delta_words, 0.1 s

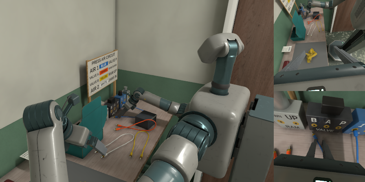R -83 831 1475, -49 83 24, 44 0 90, 24. L -151 463 605, 20 76 61, 95 0 -31, 128. Base. Camera 1649, 2 39 92, 100 -5 0

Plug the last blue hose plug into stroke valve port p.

R down 1 near 3 ccw 6 tipleft 1 open 26 L tipaway 0 B500500500
